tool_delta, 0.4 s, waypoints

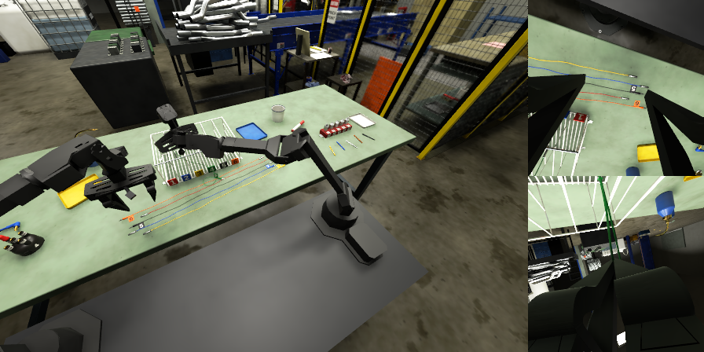R -371 425 583, -72 34 61, -64 1 -77, 0. L -361 446 292, -1 100 -2, -87 -2 -49, 66. Camera 654, 0 75 66, 100 0 0

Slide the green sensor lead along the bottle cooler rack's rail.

R618519468497498501500 L500500500500500500500
